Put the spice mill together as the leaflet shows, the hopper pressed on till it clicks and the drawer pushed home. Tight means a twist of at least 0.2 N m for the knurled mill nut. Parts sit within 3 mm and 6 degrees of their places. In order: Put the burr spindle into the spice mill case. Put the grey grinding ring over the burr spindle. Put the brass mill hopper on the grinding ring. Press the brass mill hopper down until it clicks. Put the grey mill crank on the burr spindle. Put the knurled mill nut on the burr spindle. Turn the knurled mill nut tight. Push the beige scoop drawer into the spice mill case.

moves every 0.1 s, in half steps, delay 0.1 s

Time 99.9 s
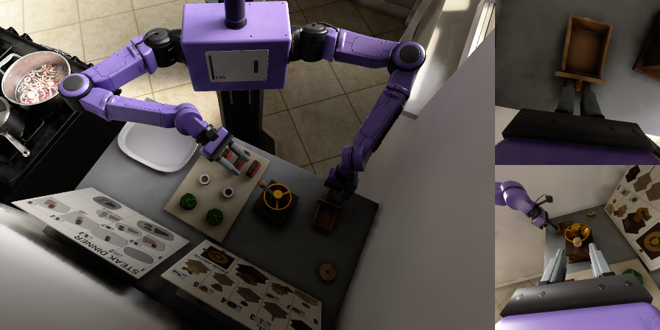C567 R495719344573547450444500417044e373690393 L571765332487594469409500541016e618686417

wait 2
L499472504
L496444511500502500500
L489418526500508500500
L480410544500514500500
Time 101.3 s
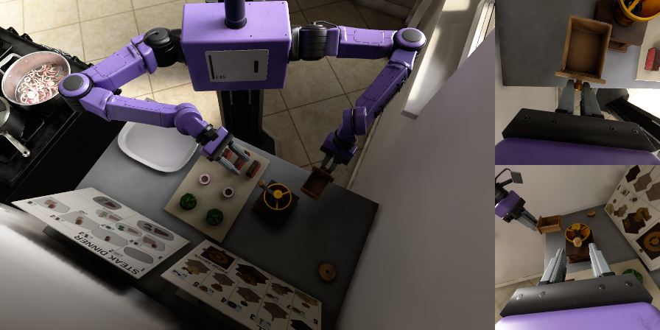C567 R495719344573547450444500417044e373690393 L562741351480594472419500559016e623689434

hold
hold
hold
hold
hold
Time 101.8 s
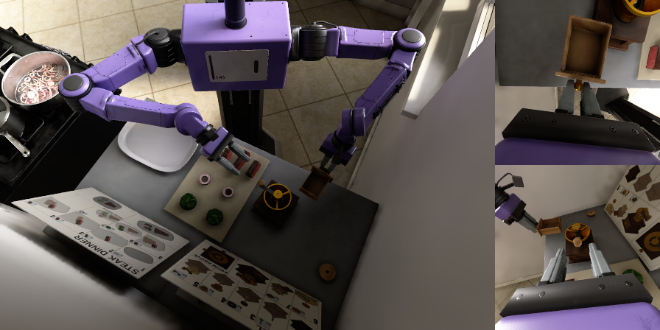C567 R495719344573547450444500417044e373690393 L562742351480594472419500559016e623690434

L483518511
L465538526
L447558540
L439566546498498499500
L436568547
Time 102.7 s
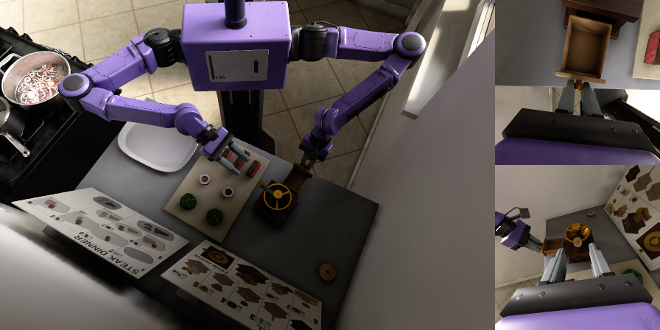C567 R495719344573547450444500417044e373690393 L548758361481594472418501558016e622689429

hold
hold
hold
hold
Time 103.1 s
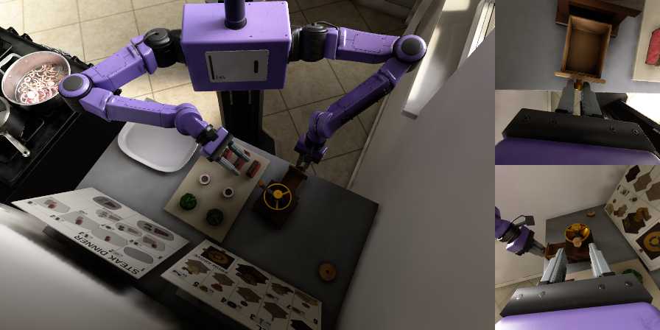C567 R495719344573547450444500417044e373690393 L546762361481594472418501558016e621687425

hold
L499500497
L496500494
L495500492
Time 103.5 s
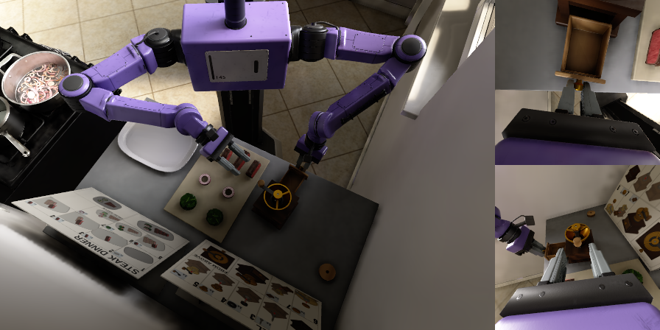C567 R495719344573547450444500417044e373690393 L546762361481594472418500558016e621687425

L493500489
L492502486
L492500486
L491500488
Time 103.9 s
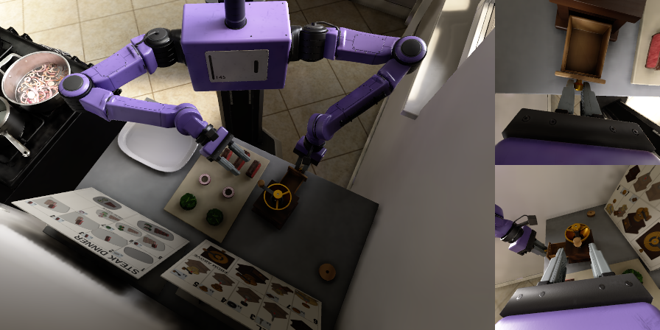C567 R495719344573547450444500417044e373690393 L545762359481594472418500558016e620686423

L491500488
L493500491
hold
hold
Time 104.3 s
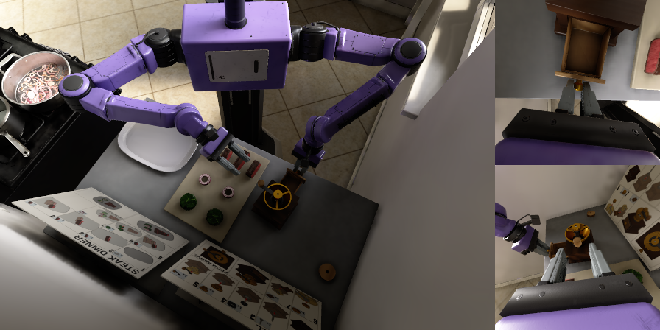C567 R495719344573547450444500417044e373690393 L544762357481594472418501558016e619685420

hold
hold
L490500486
L479500471500498500500
L470500459
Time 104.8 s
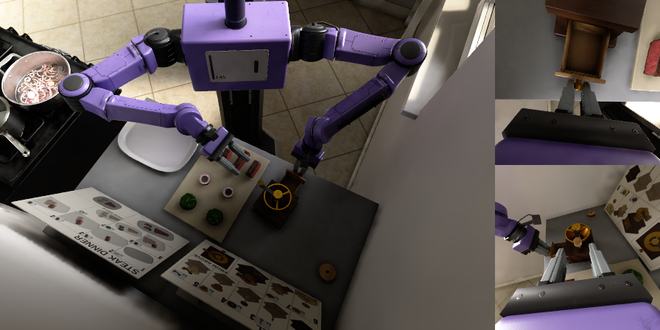C567 R495719344573547450444500417044e373690393 L543762356481594472418500558016e618684419

L466498453
L466500453e472492447
L468498454
L472500460
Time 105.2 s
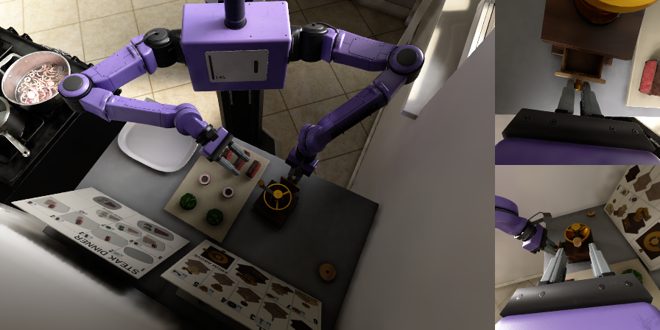C567 R495719344573547450444500417044e373690393 L537762349481594472418500557016e613681409

L476498466
L482500474
L487498483
L491498488
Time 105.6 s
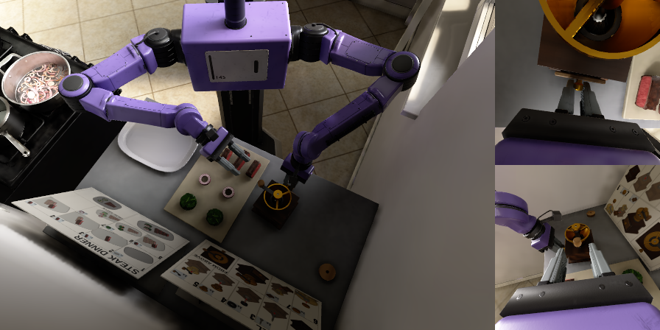C567 R495719344573547450444500417044e373690393 L533762343481594472418500557016e609680403

L493498491
hold
hold
hold
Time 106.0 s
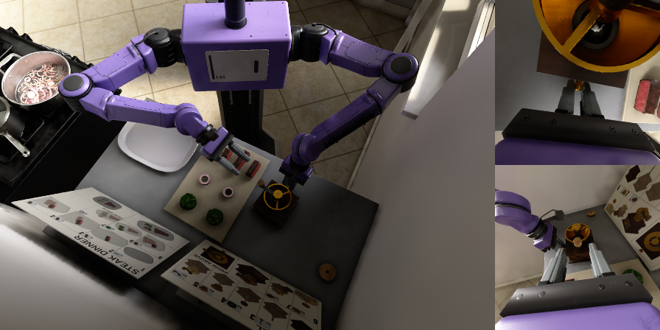C567 R495719344573547450444500417044e373690393 L532762342481594472418500557016e608680401

L497500497
L496500494
hold
hold
hold
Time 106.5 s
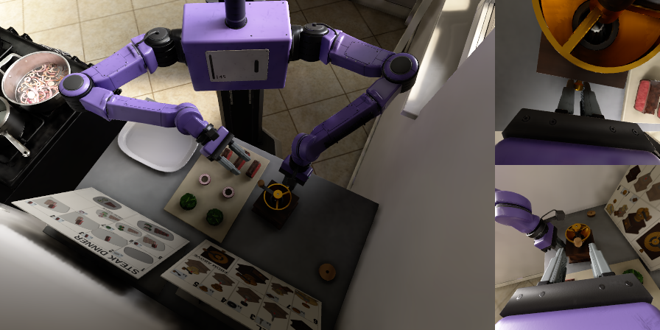C567 R495719345573547450444500417044e373690393 L532762342481594472418500557016e607680401

L499500497500500500500
hold
hold
hold
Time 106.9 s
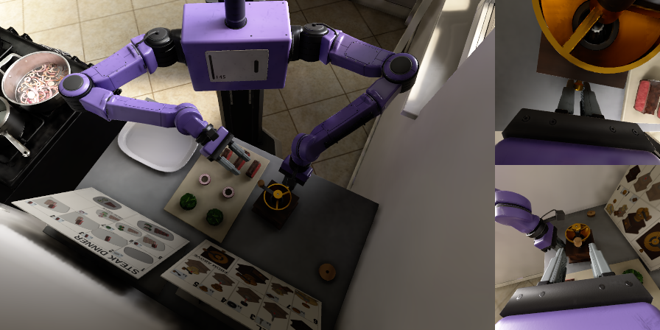C567 R495719344573547450444500417044e373690393 L532762342481594472418500557016e607680401

L499500497500500500522
hold
hold
hold
L499500502
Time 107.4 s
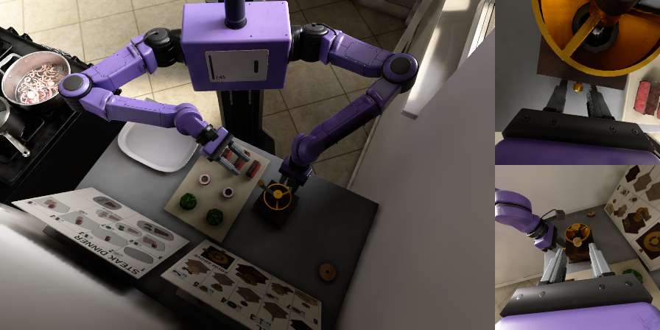C567 R495719344573547450444500417044e373690393 L532762341481594472418500557038e607680400

L501500503
hold
hold
hold
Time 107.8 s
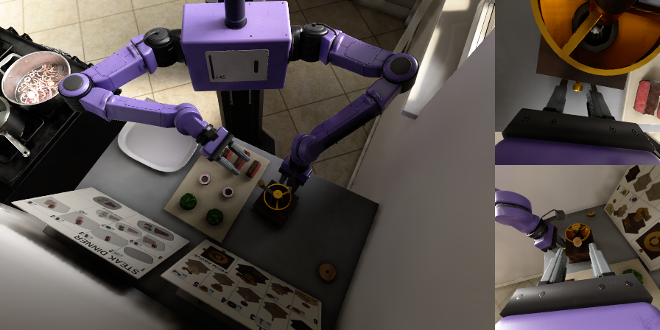C567 R495719344573547450444500417044e373690393 L532762341481594472418500557038e607680401

L502472505
L505440508
L509404516
L513386522
L514376524
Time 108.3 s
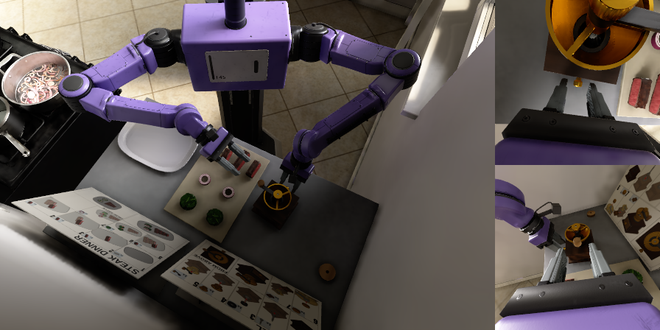C567 R495719344573547450444500417044e373690393 L533755342481594472418500557038e609678404

L514378524500500500500
L512394519
L509418516
L505450508
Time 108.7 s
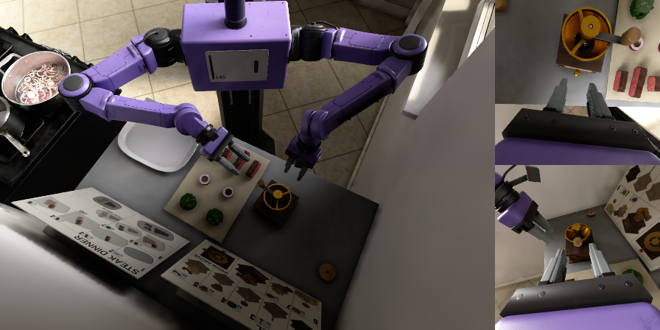C567 R495719344573547450444500417044e373690393 L535735346481594472418501557038e612673412

L503474503
L502492501
hold
hold
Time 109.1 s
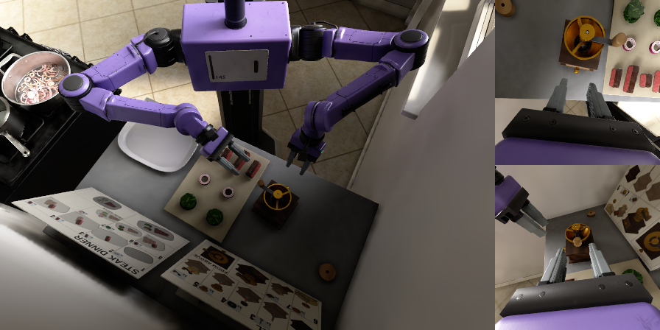C567 R495719344573547450444500417044e373690393 L536728347481594472418500557038e613671414

hold
hold
hold
hold
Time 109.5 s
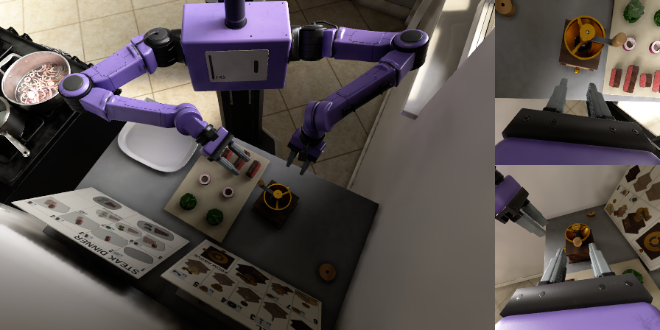C567 R495719344573547450444500417044e373690393 L536728347481594472418500557038e613671414

hold
hold
hold
hold
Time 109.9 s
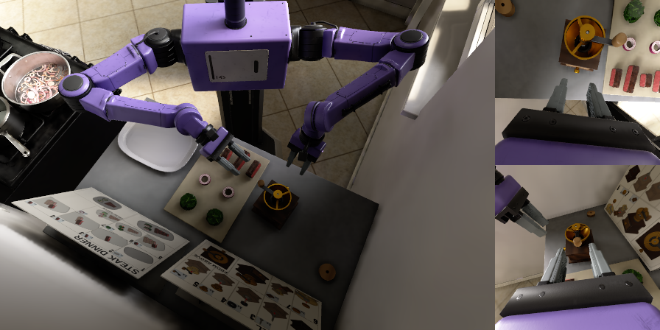C567 R495719344573547450444500417044e373690393 L536728347481594472418500557038e613671414

done
